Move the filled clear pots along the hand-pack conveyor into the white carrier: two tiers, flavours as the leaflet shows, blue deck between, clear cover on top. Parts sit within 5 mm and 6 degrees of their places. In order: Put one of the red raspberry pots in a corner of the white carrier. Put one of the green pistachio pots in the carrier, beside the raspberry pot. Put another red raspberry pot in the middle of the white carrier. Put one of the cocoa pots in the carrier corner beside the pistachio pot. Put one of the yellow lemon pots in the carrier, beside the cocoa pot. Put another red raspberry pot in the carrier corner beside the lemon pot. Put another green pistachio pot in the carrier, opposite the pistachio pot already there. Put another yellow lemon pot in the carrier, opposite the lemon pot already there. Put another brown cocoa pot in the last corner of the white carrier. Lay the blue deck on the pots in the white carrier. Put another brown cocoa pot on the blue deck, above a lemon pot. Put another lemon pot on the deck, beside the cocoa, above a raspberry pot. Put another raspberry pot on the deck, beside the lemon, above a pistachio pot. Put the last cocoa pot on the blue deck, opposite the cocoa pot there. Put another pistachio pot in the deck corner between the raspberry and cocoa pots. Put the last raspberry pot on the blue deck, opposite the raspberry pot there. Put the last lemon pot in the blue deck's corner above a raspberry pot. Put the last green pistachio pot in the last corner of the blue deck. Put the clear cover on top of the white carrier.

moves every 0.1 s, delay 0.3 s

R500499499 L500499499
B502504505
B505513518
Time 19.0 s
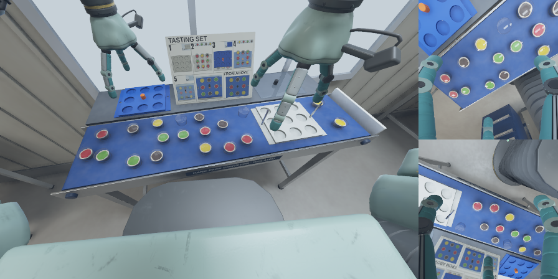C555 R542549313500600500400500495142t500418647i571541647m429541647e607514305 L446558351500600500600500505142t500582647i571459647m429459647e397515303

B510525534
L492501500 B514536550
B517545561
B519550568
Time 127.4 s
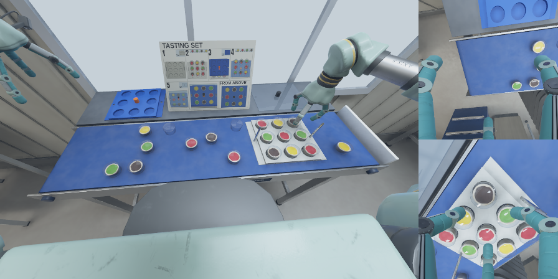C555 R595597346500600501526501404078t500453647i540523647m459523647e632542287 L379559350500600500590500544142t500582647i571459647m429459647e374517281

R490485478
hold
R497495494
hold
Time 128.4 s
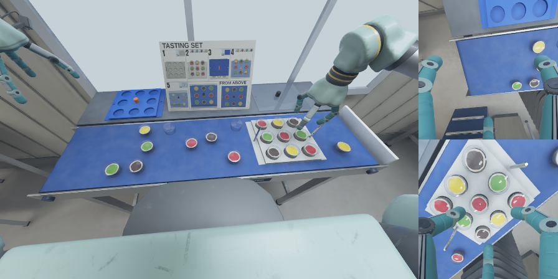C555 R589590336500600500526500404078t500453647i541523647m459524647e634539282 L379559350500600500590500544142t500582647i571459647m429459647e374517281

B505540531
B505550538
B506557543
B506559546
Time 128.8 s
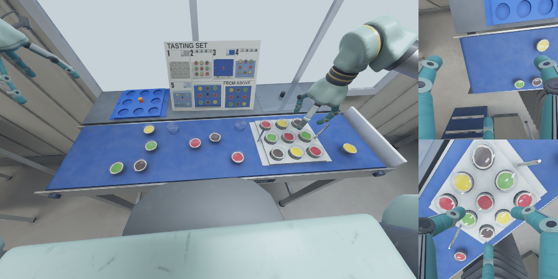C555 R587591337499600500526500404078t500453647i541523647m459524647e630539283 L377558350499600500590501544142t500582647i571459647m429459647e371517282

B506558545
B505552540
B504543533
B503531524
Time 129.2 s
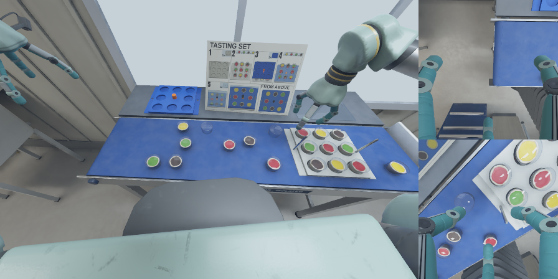C555 R589590336500600500526499404078t500453647i541523647m459524647e631539284 L379559350500600500590500544142t500582647i571459647m429459647e371517279

B502517514
B502508508
R506501499 B505512511
B511525521
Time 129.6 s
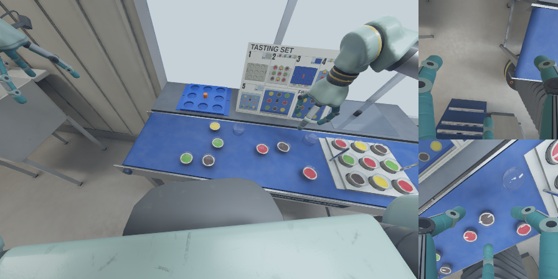C555 R590590336501600500526499404078t500453647i541523647m459524647e636539282 L380559350500600500590500544142t500582647i571459647m429459647e376517281

B516539532
B519549541
B521556546
B522557547
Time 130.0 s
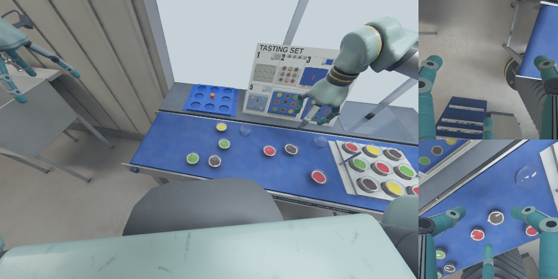C555 R588591337498600500526500403078t500453647i541523647m459524647e626539287 L378556351498600500590501544142t500582647i571459647m429459647e367517282

B521554545
B518547540
B514538532
B510525522
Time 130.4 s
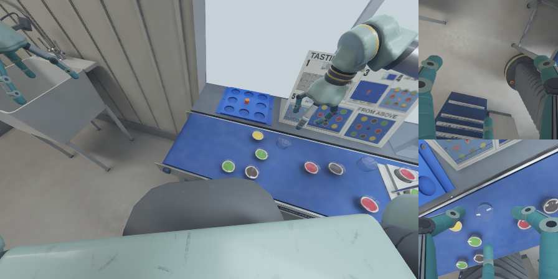C555 R590590336501600499526499404078t500453647i541523647m459524647e636539281 L379560350500600500590500544142t500582647i571459647m429459647e376517280

B505512511
hold
hold
hold
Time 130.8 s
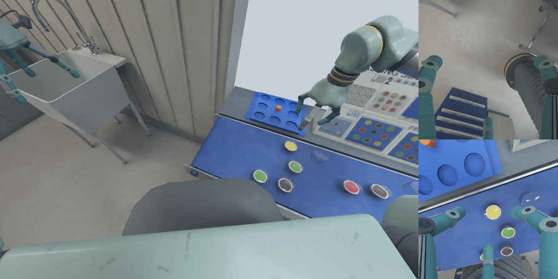C555 R590590336501600500526499404078t500453647i541523647m459524647e636539282 L380559350500600500590500544142t500582647i571459647m429459647e376517281

hold
hold
hold
hold
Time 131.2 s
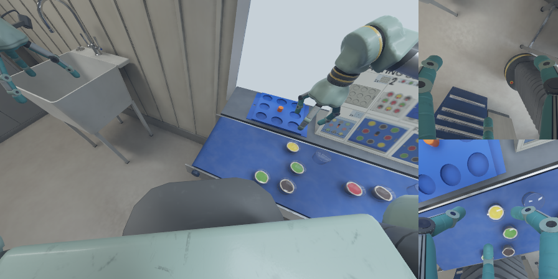C555 R589590336500600500526500404078t500453647i541523647m459524647e633539283 L379558350499600500590500544142t500582647i571459647m429459647e373517282

hold
hold
hold
hold
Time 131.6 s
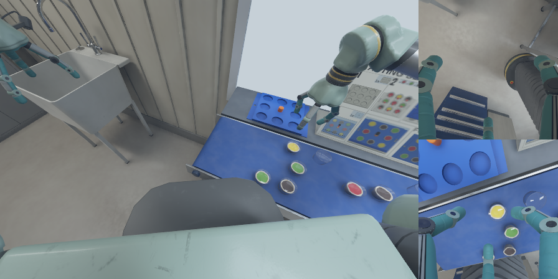C555 R589590336500600500526500404078t500453647i541523647m459524647e634539282 L379559350500600500590500544142t500582647i571459647m429459647e375517281

hold
R500500503t500504500i497498500m503498500
R501503509t500512500i490494500m510494500
R502507519t500512500i490494500m510494500
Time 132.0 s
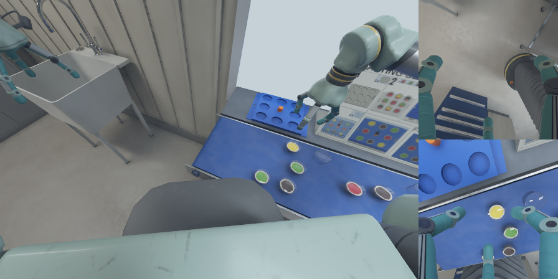C555 R589590336500600500526500404078t500453647i541523647m459524647e634539282 L379559350500600500590500544142t500582647i571459647m429459647e374517281

R502511530501501500500t500504500i494497500m507496500
R503516543t500508498i490495498m510494498
R504520553t500503500i497498500m503498500
R504523561500502500500t500509498i491495498m508495498
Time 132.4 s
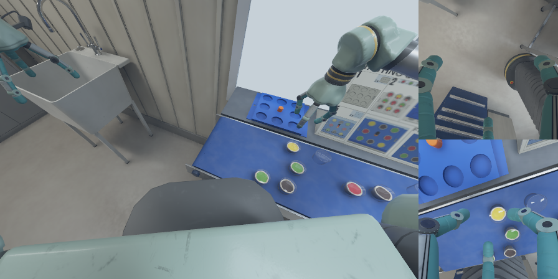C555 R590592340500600499526500404059t500464647i533519647m467519647e632539286 L379559350500600500590500544142t500582647i571459647m429459647e374517282

R504524564t500515495i483490493m517490493
R504524565501502500500t500499500i501501500m499501500
R505524562
R504524554501501499500i511506504
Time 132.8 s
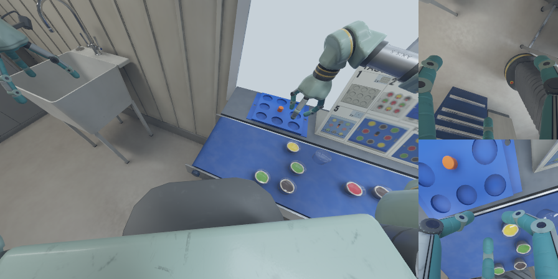C555 R591598357500600499525499403044t500470646i526515646m474515646e624541297 L379559350500600500590500544142t500582647i571459647m429459647e374517281

R504524544501501499500m495503502
R502521530
R502516517
R501510507
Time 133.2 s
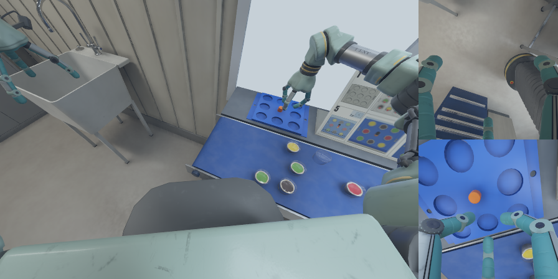C555 R593606376499600499523499403048t500468646i527516646m473516646e612545309 L379559350500600500590500544142t500582647i571459647m429459647e374517281

hold
hold
hold
hold
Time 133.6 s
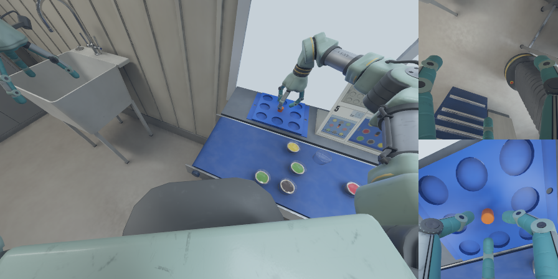C555 R594612382500600499523499403050t500467646i528516646m472517647e608547313 L379559350500600500590500544142t500582647i571459647m429459647e374517281

R500504498t500504500i496498500m504497500
R500509498
R500514498t500504500i496498500m504497500
R500515499t500504500i496498500m505497500
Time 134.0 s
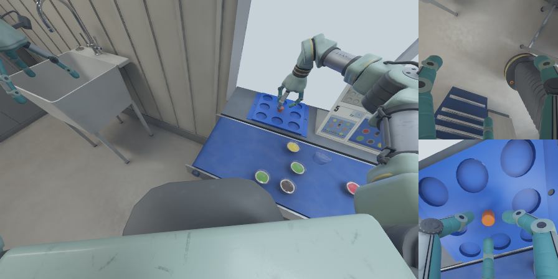C555 R594612382500600500523500403046t500469646i527516646m473516647e608548313 L379559350500600500590500544142t500582647i571459647m429459647e374517281

R500513499t500504500i496498500m505498500
R500510499t500504500i496498500m505498500
Rt500504500i496498500m505498500
Rt500504500i496498500m505497500
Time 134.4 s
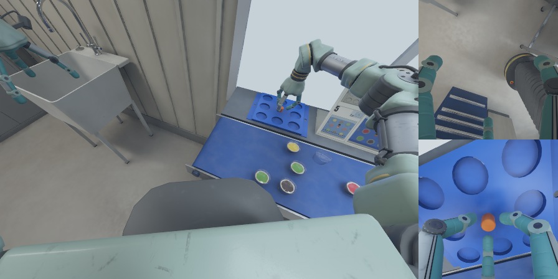C555 R594617382500600500523500403035t500474646i523513646m478512647e608550313 L379559350500600500590500544142t500582647i571459647m429459647e374517281

Rt500504500i496498500m504497500
Rt500504500i496497500m505497500
Rt500504500i496497500m505497500
Rt500504500i496497500m500500499
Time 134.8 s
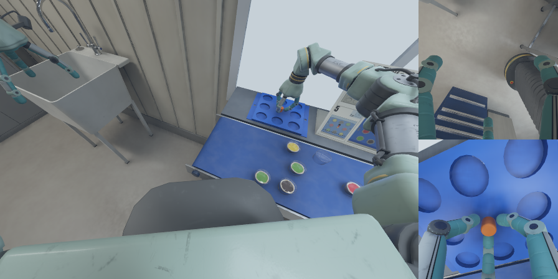C555 R594618382500600500523500403025t500479646i518511646m483510647e608551313 L379559350500600500590500544142t500582647i571459647m429459647e374517281

Rt500504500i498499500m500500499
Rt500502500i500500499
Rt500508496i488493494m515491493
Rt500515492i479488487m524486486
R501494498t500516491i477487486m526485484
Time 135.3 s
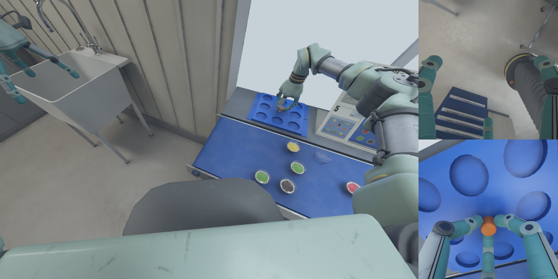C555 R594618382500600500523500403021t500483647i516509647m483510647e608551313 L379559350500600500590500544142t500582647i571459647m429459647e374517281

R500487498t500516491
R496475495t500518490i476487484m526486483
R490464489t500520488i473485481m528485480
R478458478t500522487i470484479m531483478
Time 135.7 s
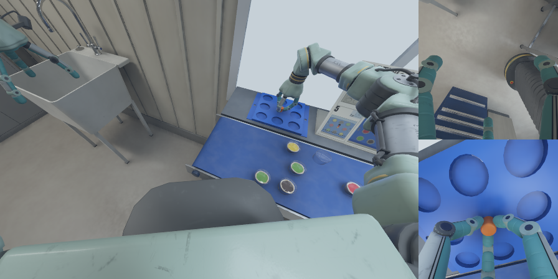C555 R594618382500600500523500403017t500484646i515508646m486508646e608551313 L379559350500600500590500544142t500582647i571459647m429459647e374517281

R466458467i470484478m531483477
R456464457
R451471451
R452475446
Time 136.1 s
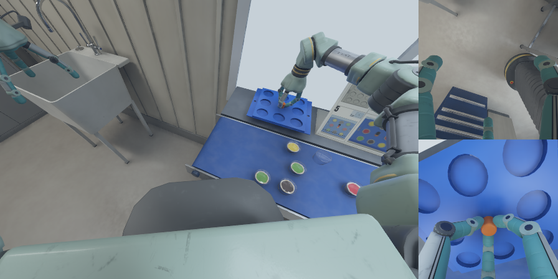C555 R588607377500600500523500403016t500484645i515508646m486508646e611545310 L379559350500600500590500544142t500582647i571459647m429459647e374517281

R454477443
R462478437
R470478433
R482478429
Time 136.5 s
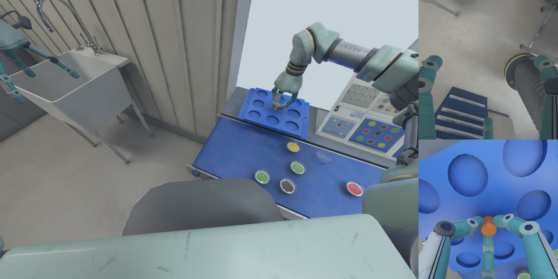C555 R573599362500600500523500403016t500484645i515508646m486508646e616541306 L379559350500600500590500544142t500582647i571459647m429459647e374517281

R492479429
R499481434
R502484443
R502488457
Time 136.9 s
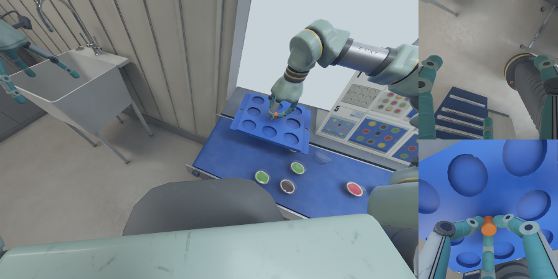C555 R565592339500600501523501403016t500484645i515508646m486508646e622539300 L379559350500600500590500544142t500582647i571459647m429459647e374517281

R502491470
R501494482
hold
hold
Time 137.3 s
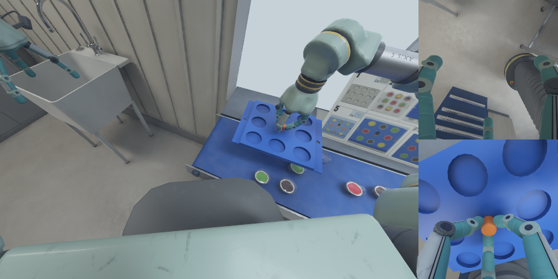C555 R565589327500600501523500403016t500484645i515508646m486508646e626538294 L379559350500600500590500544142t500582647i571459647m429459647e374517281

R500498498
hold
hold
B499497495
B494487482
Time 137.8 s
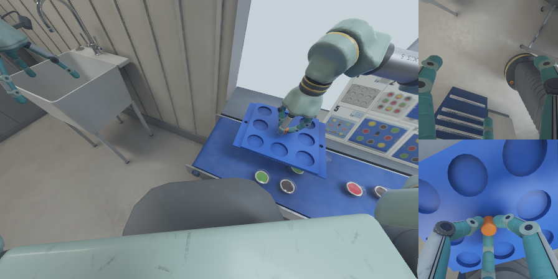C555 R565589324500600500523500403016t500484645i515508646m486508646e627538293 L379559350500600500590500544142t500582647i571459647m429459647e374517281

Rt500522487i469485478 B488473465
B483462449
B480456440
B479455439
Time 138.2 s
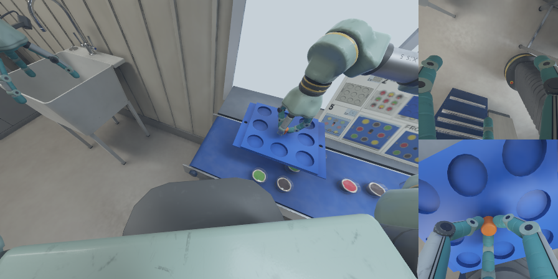C555 R566588324501600500523499403016t500484645i515508646m486508646e631538292 L380560350501600500590499544142t500582647i571459647m429459647e378517280

B482459446
B487470460
B493484478
B497491487
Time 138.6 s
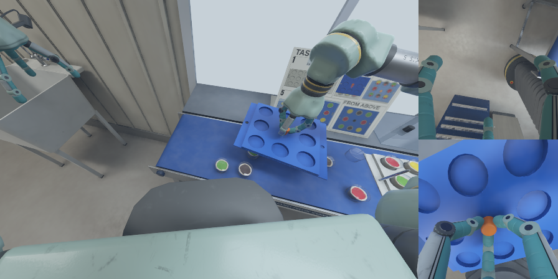C555 R564589324499600500523500403016t500484645i515508646m486508646e624538293 L379557350499600500590501544142t500582647i571459647m429459647e371517281

B497485480
B495471463
B493459448
B492452440
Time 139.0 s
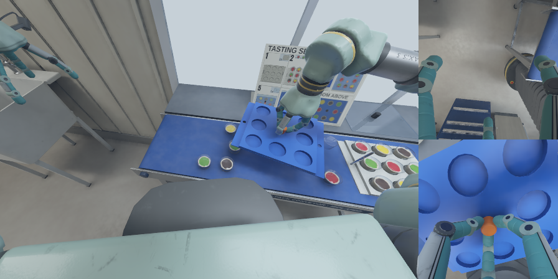C555 R565588325502600500523499403016t500484645i515508646m486508646e628538296 L379561350501600500589499545142t500582647i571459647m429459647e376517280

B491451440
B492457448
B495470463
B498486481
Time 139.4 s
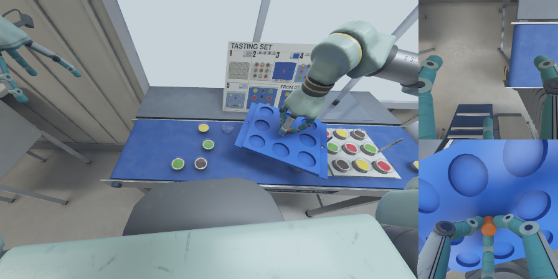C555 R566589324499600500522500403016t500484645i515508646m486508646e626538291 L380557350499600500590501544142t500582647i571459647m429459647e373516281

hold
hold
hold
Rm531484478
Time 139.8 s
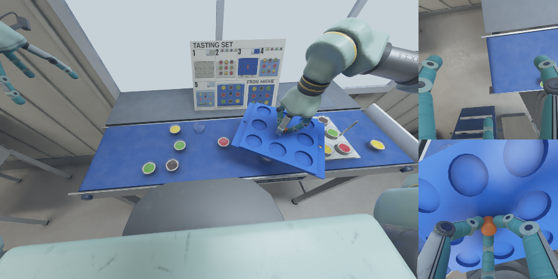C555 R563588325500600500523500403016t500484645i515508646m486508646e626538294 L377559350500600500590500544142t500582647i571459647m429459647e374517281

hold
hold
hold
hold
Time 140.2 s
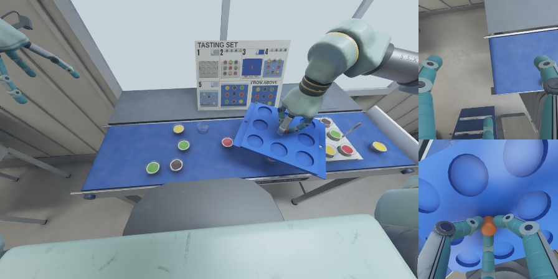C555 R565589324500600500523500403016t500484645i515508646m486508646e627538293 L379559350500600500590500544142t500582647i571459647m429459647e375517281

R503497500
R511497502500499500500
R526497506500495500500
R539497510500491500500
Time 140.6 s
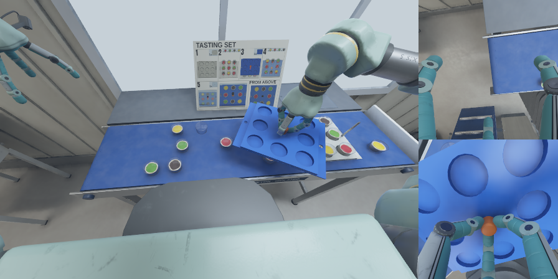C555 R566589325500600500523500403016t500484645i515508646m486508646e628538293 L379559350500600500590500544142t500582647i571459647m429459647e375517281

R553497514501485500500 L502497498
R563496518501481500500
R570496520501478500500
R573496521500477500500
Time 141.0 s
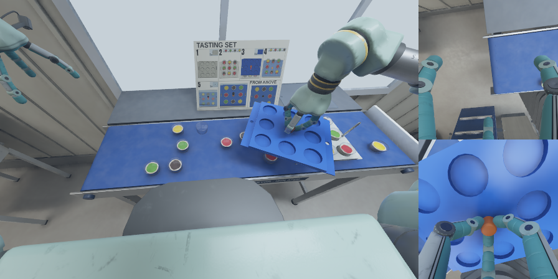C555 R575588327500600500531500405016t500484645i515508646m486508647e632538286 L379559350500600500590500544142t500582647i571459647m429459647e374517281

R574496520500476499500
R573497520500476499500
R566499518500481499500
R556502515500487499500
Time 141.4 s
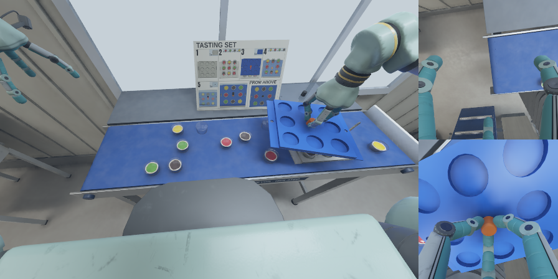C555 R597588334500600500552500415016t500484645i515508646m486508647e637539276 L379558350500600500590500544142t500582647i571459647m429459647e374517281

R539506510
R523508506
R511506503
R504502501501499500500
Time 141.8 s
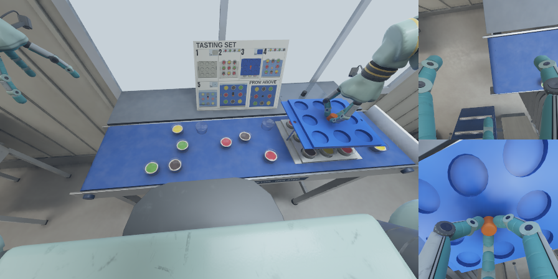C555 R616589339500600499566500425016t500485645i515508646m486508647e638540272 L379558350500600500590500544142t500582647i571459647m429459647e374517281

hold
hold
hold
hold
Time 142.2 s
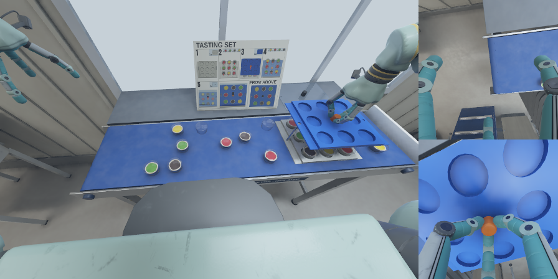C555 R620591339500600500567500426016t500485645i515508646m486508647e639541272 L379558350500600500590500544142t500582647i571459647m429459647e374517281

R500498498i469485477m532484477
hold
R500500498
R500501498
R500503498
R499503498
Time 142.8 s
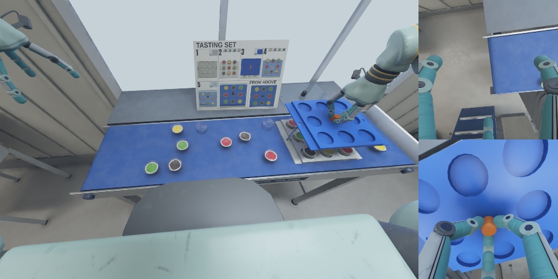C555 R620592339500600500567500426016t500485645i515508646m486509647e639541272 L379558350500600500590500544142t500582647i571459647m429459647e374517281

R499504499
R499504499
R500505499
R500505499
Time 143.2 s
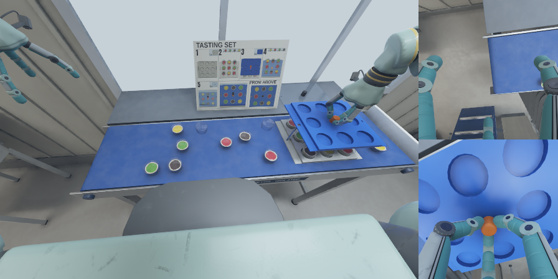C555 R620594339500600500567500426016t500485645i515508646m486509647e639542271 L379558350500600500590500544142t500582647i571459647m429459647e374517281

R499505498
R499503498
R499501499
hold
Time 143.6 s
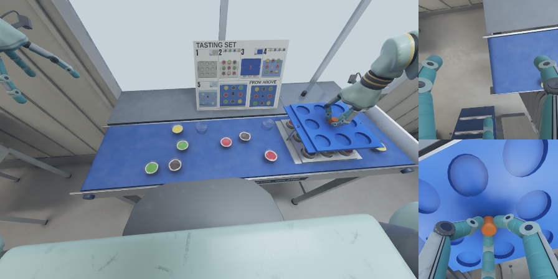C555 R620596339500600500567500426016t500485645i515508646m486509647e639543271 L379558350500600500590500544142t500582647i571459647m429459647e374517281

R499498499
hold
hold
R499502498
R500507498
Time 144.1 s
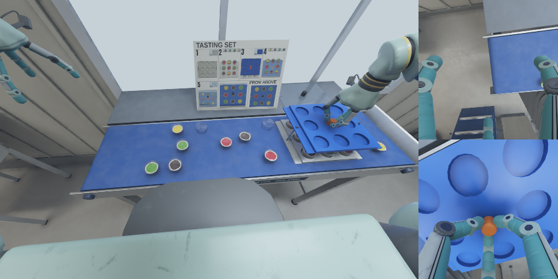C555 R620597339500600500567500426016t500485645i515508646m486509647e639543271 L379558350500600500590500544142t500582647i571459647m429459647e374517281

R500514498
R500519499i468486477m532485477
R499521499
R499521499
R499517499
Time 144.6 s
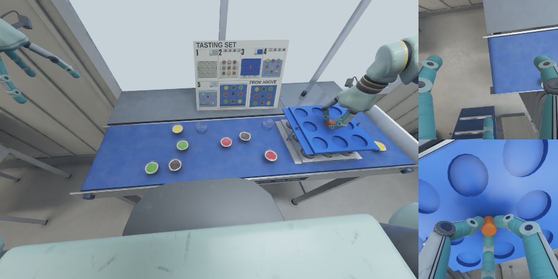C555 R620600339500600500567500426016t500485645i515508646m486509647e639544271 L379558350500600500590500544142t500582647i571459647m429459647e374517281

R499512499
R499506498
R500502499
hold
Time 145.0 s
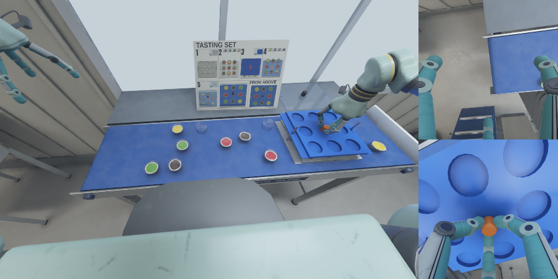C555 R620608339500600500567500426016t500485645i515509646m486509647e639546271 L379558350500600500590500544142t500582647i571459647m429459647e374517281

R500499499
hold
hold
Rt500511495i482492491m517492491
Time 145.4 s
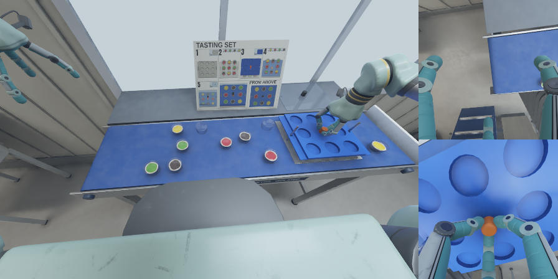C555 R620609339500600500567500426017t500485645i515509646m486509647e639547271 L379558350500600500590500544142t500582647i571459647m429459647e374517281

Rt500499500i499500500m501500500
Rt500498500i501501500m499501500
R499498498t500498500i502501500m498501500
R499494498t500497499i502502499m497502499
R499488499t500492500i506504499m492504499
R497477499t500483501i515509500m485508500
R492468499t500476501i520511500m480511500
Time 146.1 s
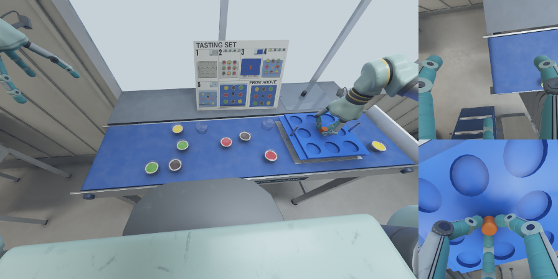C555 R620609339500600500567500426023t500482646i518510647m484510647e639546271 L379558350500600500590500544142t500582647i571459647m429459647e374517282

R477464499t500479501i519510501m482510501
R461465498i512506500m488507500e491484518
R446471498t500494500
R436479498
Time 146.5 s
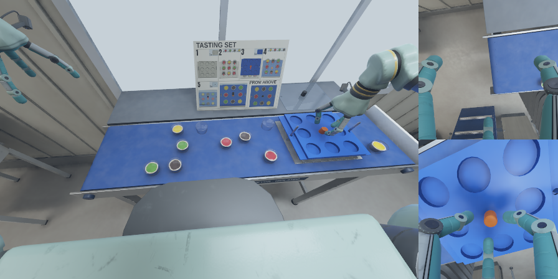C555 R616600340500600500567500426070t500457647i537522647m464521647e639544272 L379558350500600500590500544142t500582647i571459647m429459647e374517282

R431487498
R428493498
R428497498
R428500498
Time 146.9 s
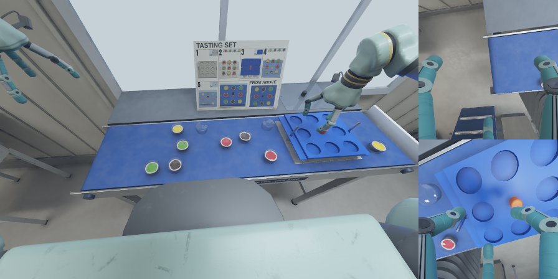C555 R599594340500600500567500426077t500453647i541523647m460523647e636540279 L379558350500600500590500544142t500582647i571459647m429459647e374517282

R428503498
R428506497
R429510498
R430514498
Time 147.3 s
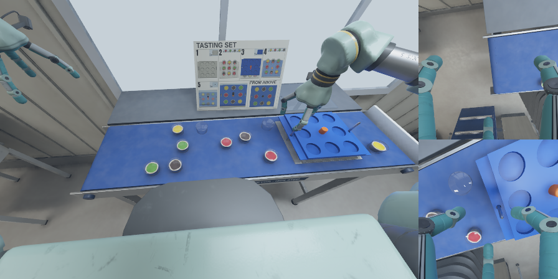C555 R577594340501600500567500426078t500453647i541523647m460524647e628539292 L379559350500600500590500544142t500582647i571459647m429459647e374517281

R434521498
R439528498
R453534498
R468537498
